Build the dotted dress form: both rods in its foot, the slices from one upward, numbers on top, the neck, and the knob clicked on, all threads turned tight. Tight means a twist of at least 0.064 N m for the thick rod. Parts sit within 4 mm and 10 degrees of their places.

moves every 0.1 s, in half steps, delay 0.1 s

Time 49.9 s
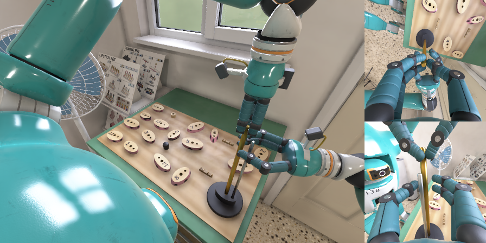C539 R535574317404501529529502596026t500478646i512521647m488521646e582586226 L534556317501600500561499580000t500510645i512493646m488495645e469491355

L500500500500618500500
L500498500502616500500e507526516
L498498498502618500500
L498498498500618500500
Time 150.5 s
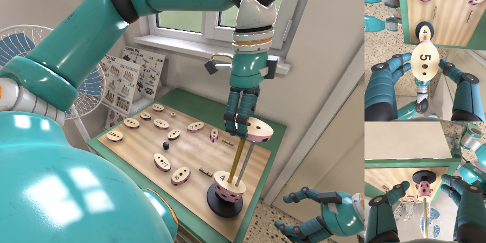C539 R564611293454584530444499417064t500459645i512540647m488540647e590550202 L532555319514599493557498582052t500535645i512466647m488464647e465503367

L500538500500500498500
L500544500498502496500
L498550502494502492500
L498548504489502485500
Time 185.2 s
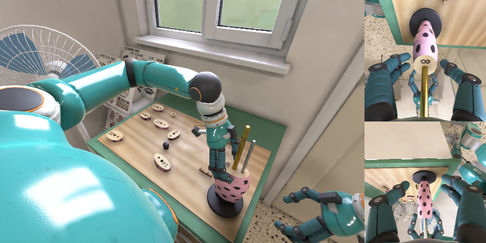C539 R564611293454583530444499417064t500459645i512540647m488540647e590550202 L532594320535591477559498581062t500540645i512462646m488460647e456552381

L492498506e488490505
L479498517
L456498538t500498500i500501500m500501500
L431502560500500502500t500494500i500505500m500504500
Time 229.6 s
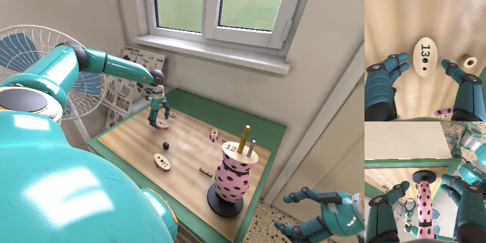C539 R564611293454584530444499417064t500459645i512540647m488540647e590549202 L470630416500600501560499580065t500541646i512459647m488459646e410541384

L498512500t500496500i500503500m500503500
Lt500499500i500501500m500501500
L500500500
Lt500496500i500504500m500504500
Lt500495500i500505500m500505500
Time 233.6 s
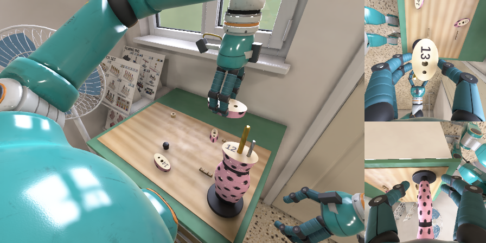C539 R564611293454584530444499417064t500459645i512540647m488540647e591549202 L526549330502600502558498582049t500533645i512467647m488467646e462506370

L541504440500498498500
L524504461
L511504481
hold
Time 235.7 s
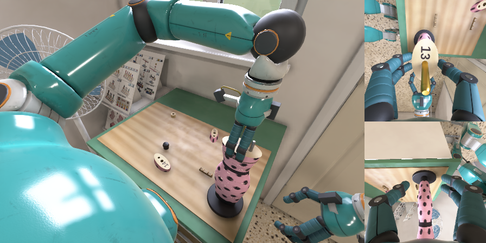C539 R564611293454584530444499417064t500459645i512540647m488540647e591549202 L534572318502600502558497581050t500534646i512466647m488466647e477514365

Lt500503500i500497500m500497500
Lt500504500i500496500m500496500
Lt500508500i500494500m500494500
Lt500506500
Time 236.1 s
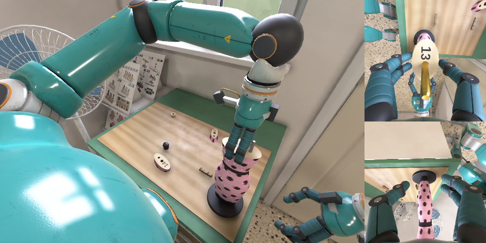C539 R564611293454584530444499417064t500459645i512540647m488540647e591549202 L534572318502600502558497581058t500538646i512463647m488463647e477514365

hold
L498500502i500498500
L485498511
L469498524500502500500i500501500m500501500
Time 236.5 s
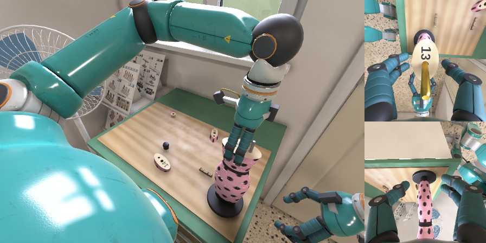C539 R564611293454583530444499417064t500459645i512540647m488540647e591549202 L534572318502600502558497581066t500543646i512459647m488459647e475514366

L450500539500514500500t500496500i500503500m500503500
L436504547500532500500t500498500i500502500m500501500
L440518543500554500500t500496500i500503500m500503500
L452534533500570502500t500500499i500500499m500499500
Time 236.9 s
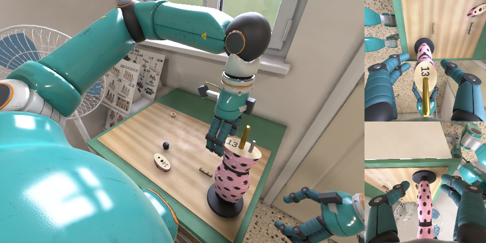C539 R564611293454583530444499417064t500459645i512540647m488540647e591549202 L524572326502600502567497574063t500541646i512461647m488461647e466515372

L457544528500580502500t500501500i500499500m500499500
L459548526500584502500t500501500i500499500m500499500
L461550524500584500500e459532522
L461552524500584500500e455526520
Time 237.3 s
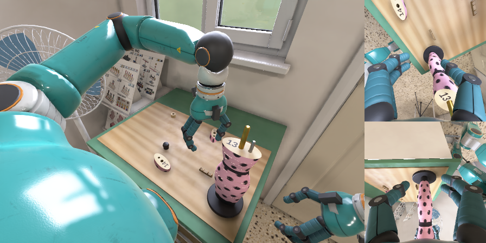C539 R564611293454583530444499417064t500459645i512540647m488540647e591549202 L513583333502600501599498517063t500541645i512461647m488460647e453525380

L461550526500584500500
L461552526500584502500
L461550524500582502500
L461550524500584500500
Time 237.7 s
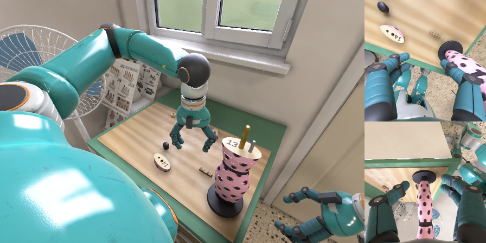C539 R564611293454584530444499417064t500459645i512540647m488540647e590549202 L505593338502600500593498463063t500541645i512461647m488460647e446530383

L461550524500584500500
L461550526502584500500e456518506
L461550526502584500500e456514504
L461550524500584500500e458516502
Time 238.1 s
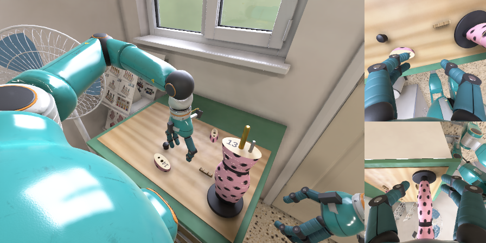C539 R564611293454583530444499417064t500459645i512540647m488540647e590549202 L497604343501600500553500415063t500541645i512461647m488460647e436536386

L459552524500584500500e454516502
L459552526502584500500e458514500
L461548526502584500500
L461550524500584500500
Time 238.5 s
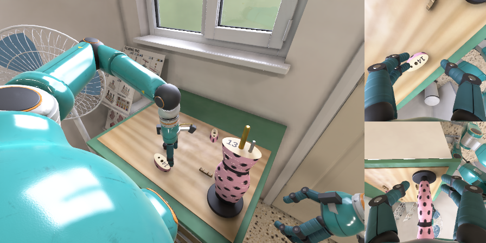C539 R564611293454584530444499417064t500459645i512540647m488540647e590549202 L488615349500600501492501400063t500541645i512461647m488460647e426539386

L461550524500582500500
L465544522500576500500
L475532517500558500500
L485520511500536500500
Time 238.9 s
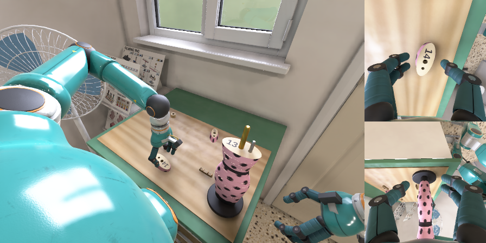C539 R564611293454583530444499417064t500459645i512540647m488540647e590549202 L479626354500600501436501423063t500541645i512461647m488460647e417542385

L492510504502518500500
L498504502
hold
L500500500
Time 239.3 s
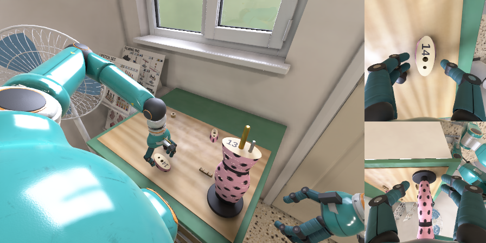C539 R564611293454584530444499417064t500459645i512540647m488540647e590549202 L477629356500600502424501436063t500541645i512461647m488460647e415542385

hold
L500508500
L500518500498500500500t500496500i500504500m500504500
L500524498t500494500
L500522498t500497500i500503500m500503500e508506502
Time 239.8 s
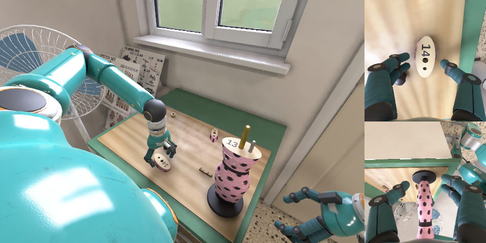C539 R564611293454584530444499417064t500459645i512540647m488540647e590549202 L477631356500600501424501435061t500540646i512461647m488461647e416543385

L500512500t500493499i500505499m500505499
L502504500t500501500i500501500m500501500
hold
Lt500496500i500504500m500504500
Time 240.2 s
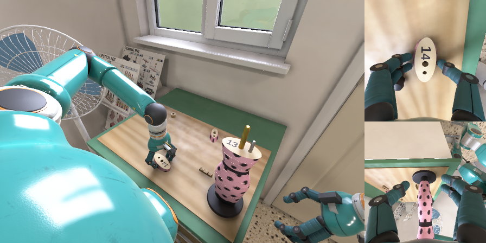C539 R564611293454584530444499417064t500459645i512540647m488540647e590549202 L477634356500600501424501435051t500534645i512466646m488466646e417544385

Lt500495500i500505500m500505500
Lt500495500i500505500m500505500
Lt500495500i500505500m500505500
Lt500500501i500505500m500505500
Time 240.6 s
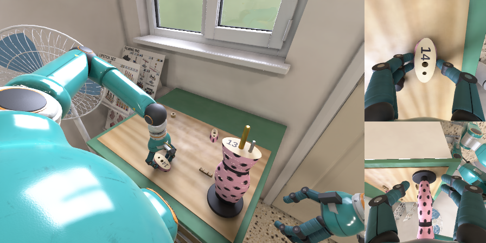C539 R564611293454584530444499417064t500459645i512540647m488540647e590549202 L477634356500600501424501435044t500531646i512470647m488470647e417544385

Lt500491498i500506499m500506499
Lt500481494i500513497m500513497
Lt500472489i500519494m500519494
Lt500474490
Lt500474491i500521494m500521494
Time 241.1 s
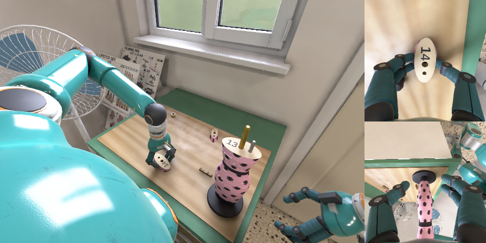C539 R564611293454584530444499417064t500459645i512540647m488540647e590549202 L477634356500600501424501435040t500528645i512471646m488471646e417544385

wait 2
L502484500500496500500
L506468498500488500500
L517446489500468500500
L527428483500448500500
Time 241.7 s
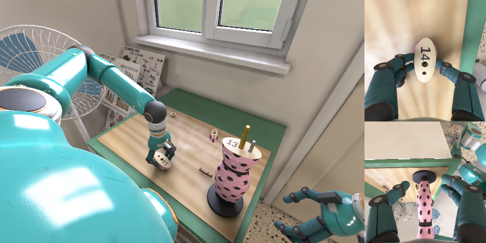C539 R564611293454584530444499417064t500459645i512540647m488540647e590549202 L478630355500600501426501432040t500528645i512472646m488471646e417543385

L535422478500432500500
L539422474500422502500
L539422474500420502500e542468502
L541420474500418500500e542464500
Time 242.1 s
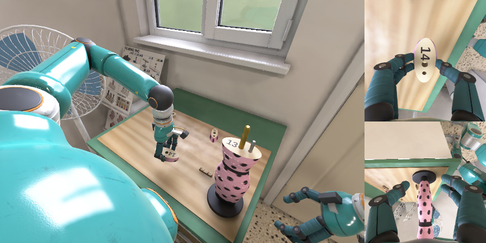C539 R564611293454584530444499417064t500459645i512540647m488540647e590549202 L486612350500600501474501403040t500528645i512472646m488471646e425536386

L541422474500418500500e544466498
L539424474498418500500e546466494
L541422474498418500500e546462492
L541422474500418500500e546458490
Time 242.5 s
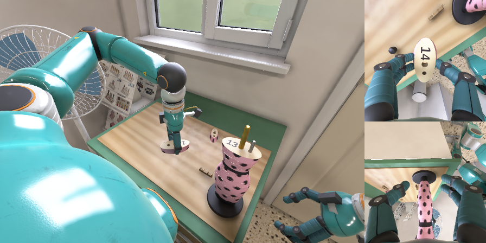C539 R564611293454584530444499417064t500459645i512540647m488540647e590549202 L494596345501600501528500404039t500528645i512472646m488471646e432530385

L541422474500418500500
L539424476498420500500
L539424476498418500500
L541422474500416500500
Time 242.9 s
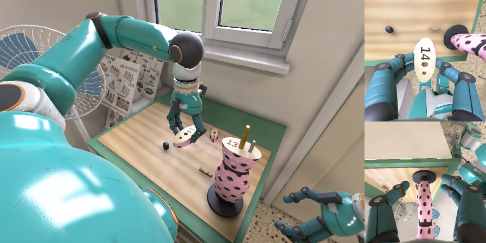C539 R564611293454584530444499417064t500459645i512540647m488540647e591549202 L503579339501600500578499437039t500528645i512472646m488471646e442521382

L541422474500418500500e539444472
L539422474498420500500
L541422474498418500500
L543428472500418500500
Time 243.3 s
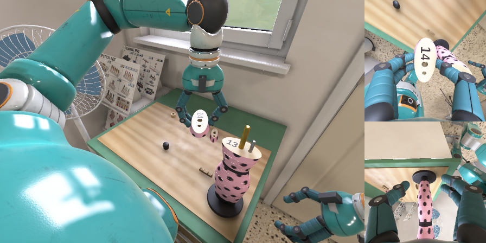C539 R564611293454584530444499417064t500459645i512540647m488540647e590549202 L511562333502600500600498495039t500528645i512472646m488471646e450509377

L548444467500418500500
L556464463500420500500
L564486459500424500500e554466451
L566500457500432498500
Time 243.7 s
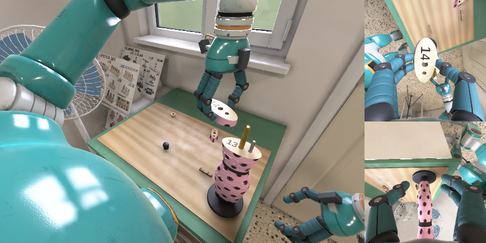C539 R564611293454584530444499417064t500459645i512540647m488540647e590549202 L522549326502600500584499554039t500528645i512472646m488471646e460500368

L552506465500452498500
L535504478500472498500
L516502491500488498500
L504500498
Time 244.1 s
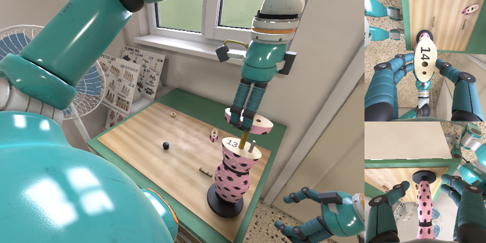C539 R564611293454584530444499417064t500459645i512540647m488540647e590549202 L534549318502600500557499582039t500528645i512472646m488471646e471496359

hold
hold
L500504500502500502500
L500508498502498502500
L502514498
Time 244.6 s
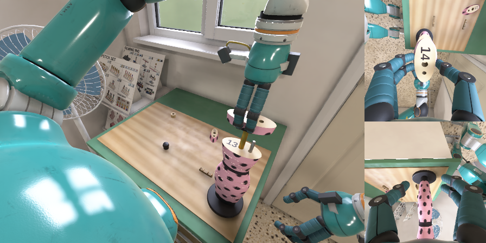C539 R564611293454584530444499417064t500459645i512540647m488540647e590549202 L534550318502600501557498582039t500528645i512472646m488471646e471496358

L500520500502500500500
L500530500
L500538500
L500540500
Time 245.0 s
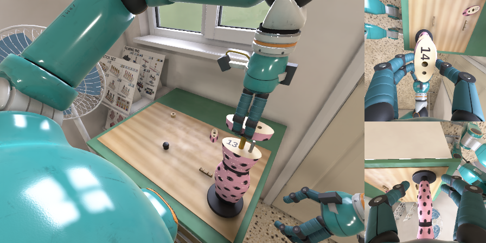C539 R564611293454584530444499417064t500459645i512540647m488540647e590549202 L534554318502600502556497583039t500528645i512472646m488471646e472498359

L500538500
L500542500
L500544500t500481495i500516496m500516496
L500532500t500494499i500505499m500506499
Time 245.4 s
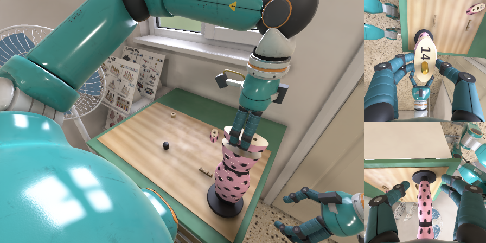C539 R564611293454584530444499417064t500459645i512540647m488540647e590549202 L534563318502600502556497583039t500528645i512472646m488471646e473502360

L500518500t500501500i500499500m500499500
L500508500t500502500i500498500m500498500
Lt500502499i500497500m500497500
Lt500503500i500496500m500496500
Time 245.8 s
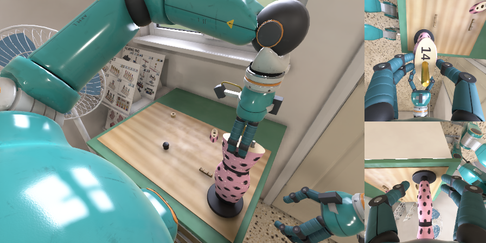C539 R564611293454584530444499417064t500459645i512540647m488540647e590549202 L534568318502600502556497583043t500530645i512470646m488470647e474504361

Lt500509500i500491500m500491500
Li500493500m500493500
L500500500m500496500
L498500502t500502500
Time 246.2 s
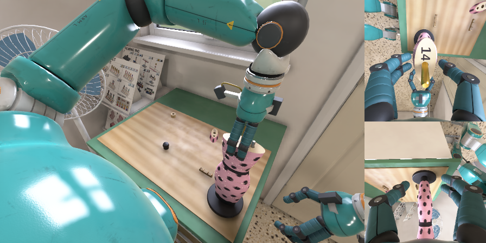C539 R564611293454584530444499417064t500459645i512540647m488540647e590549202 L534568318502600502556497583058t500538645i512463647m488463647e474504361

L487500511
L471498521t500496500i500504500m500504500
L452502540500506500500i500503500m500503500
L441512559500514502500t500488498i500509499m500509499
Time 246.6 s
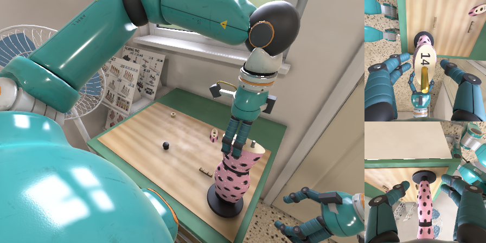C539 R564611293454583530444499417064t500459645i512540647m488540647e590549202 L531568320502600502556497583059t500539645i512462646m488462647e471504364

L452532577498526502500t500497500i500502500m500502500e432524549
L468552586498534502500t500490499i500508499m500508499e442536545
L483568591500540502500t500504501i500498500m500498500
L491574593502542500500
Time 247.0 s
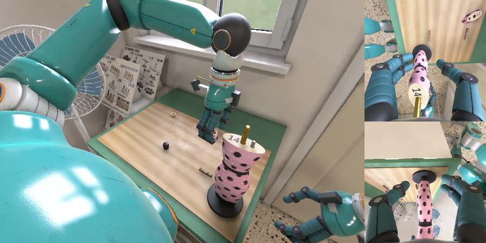C539 R564611293454583530444499417064t500459645i512540647m488540647e590549202 L521577338501600501573498569042t500529645i512470646m488470646e455512376

L493576594500544500500i500496501
L495578594500544500500
L503576592500542500500
L514574585500542500500
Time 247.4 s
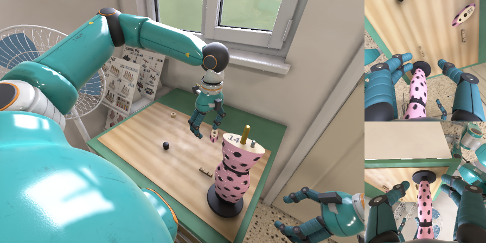C539 R564611293454584530444499417064t500459645i512540647m488540647e590549202 L519594359501600501591499542052t500535645i512466647m488466646e449524382

L528574583502542500500e518540503
L540574580502544500500
L546574580502544500500
L548576580500542500500
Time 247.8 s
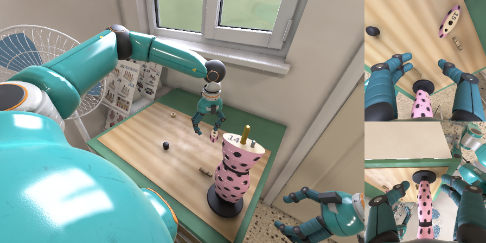C539 R564611293454584530444499417064t500459645i512540647m488540647e590549202 L524608376500600501599500514052t500535645i512466647m488466646e453531382

L548572578500542500500
L546566572502538498500
L535548550502528498500
L522530531502518498500
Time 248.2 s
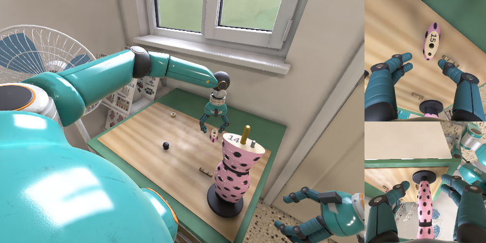C539 R564611293454584530444499417064t500459645i512540647m488540647e590549202 L534624393499600500599501484052t500535645i512466647m488466646e464545378

L513512513502510498500
hold
hold
hold
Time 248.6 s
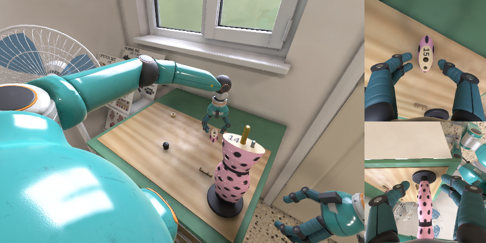C539 R564611293454584530444499417064t500459645i512540647m488540647e590549202 L537628397500600500597500475052t500535645i512466647m488466646e468549376

L500504500
L500510500
L500518498
L502522498t500496500i500504500m500504501
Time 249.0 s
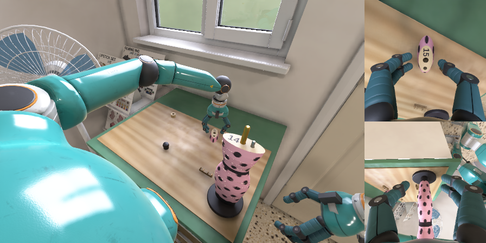C539 R564611293454584530444499417064t500459645i512540647m488540647e590549202 L537629397500600501597500475052t500535645i512466647m488466646e469549376

L502520500500498500500t500494499i500505499m500504500
L502512500t500497500i500503500m500503500
L500506500t500493499i500506499m500505499
Lt500500501i500501500m500501500
